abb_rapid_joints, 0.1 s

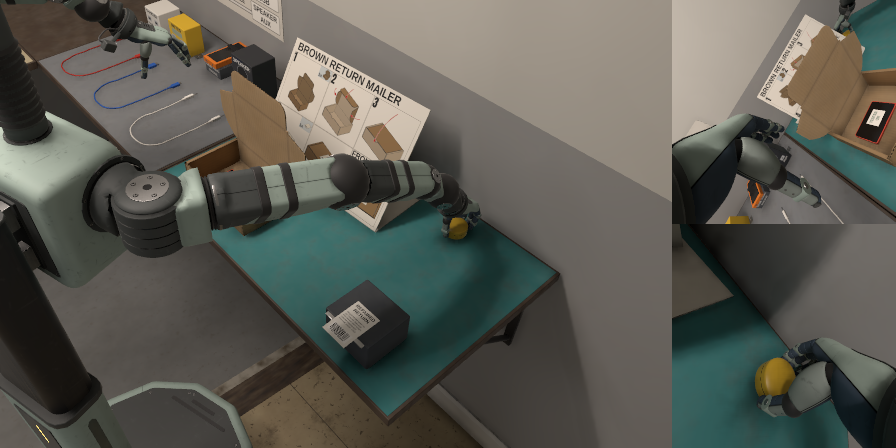R joints 88 39 35 40 14 -14 -42, 644 -486 881, 0 0 -100, 96 -26 0, 47, tips 13 9 104, 18 68 105, 3 69 105, -11 62 102. L joints 145 55 44 120 38 -5 -58, 494 192 1139, 8 -5 -100, -82 56 -10, 81, tips 13 10 103, 18 -89 104, 3 -89 105, -11 -90 102. Torso joints 816. Base. Camera -312 -770 1868, 59 37 -72, 54 -84 1
T_ROB_R: MoveAbsJ [87.6,38.6,35.0,39.7,13.7,-13.5,-41.9], vmax, fine, tool0;
T_ROB_R: g_MoveTo 47.3;
T_ROB_R: Set_thumb [13.2,8.5,104.2];
T_ROB_R: Set_index [17.9,68.3,105.0];
T_ROB_R: Set_middle [3.5,68.5,105.3];
T_ROB_R: Set_ring [-10.6,62.4,102.1];
T_ROB_L: MoveAbsJ [144.6,54.8,43.8,119.6,38.0,-5.4,-58.0], vmax, fine, tool0;
T_ROB_L: g_MoveTo 80.6;
T_ROB_L: Set_thumb [12.6,10.3,103.3];
T_ROB_L: Set_index [17.7,-89.0,104.3];
T_ROB_L: Set_middle [3.4,-89.5,105.3];
T_ROB_L: Set_ring [-10.6,-90.1,102.1];
Set_torso [815.7];
Set_base [0.0,0.0,0.0];

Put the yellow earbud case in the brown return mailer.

T_ROB_R: MoveAbsJ [93.4,40.7,33.7,45.8,16.0,-12.0,-42.7], vmax, fine, tool0;
T_ROB_R: g_MoveTo 32.8;
T_ROB_R: Set_thumb [13.9,23.2,102.4];
T_ROB_R: Set_index [17.5,59.4,104.0];
T_ROB_R: Set_middle [3.6,62.1,104.3];
T_ROB_R: Set_ring [-10.6,63.1,102.1];
T_ROB_L: MoveAbsJ [144.7,54.9,43.8,119.7,38.0,-5.4,-58.0], vmax, fine, tool0;
Set_base [-0.1,0.1,0.0];
